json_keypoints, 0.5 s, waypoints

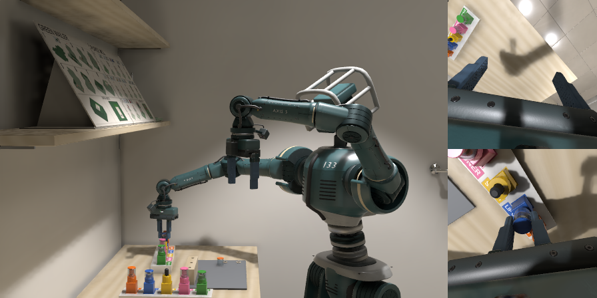R 402 -665 959, -1 -1 -100, 67 -74 0, 27. L 488 130 1289, 0 0 -100, 0 100 0, 110. Base. Camera 1217 1366 1485, -48 -88 -7, -88 48 0
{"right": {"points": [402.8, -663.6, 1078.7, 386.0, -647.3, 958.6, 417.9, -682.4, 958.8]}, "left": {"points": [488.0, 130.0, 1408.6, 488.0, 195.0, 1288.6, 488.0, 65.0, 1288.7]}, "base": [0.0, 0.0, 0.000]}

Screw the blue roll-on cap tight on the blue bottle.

{"right": {"points": [403.9, -664.4, 1076.5, 409.1, -645.9, 956.2, 395.9, -685.9, 956.9]}, "left": {"points": [488.3, 129.6, 1408.7, 488.4, 194.6, 1288.7, 488.3, 64.6, 1288.7]}, "base": [-0.1, 0.1, 0.000]}
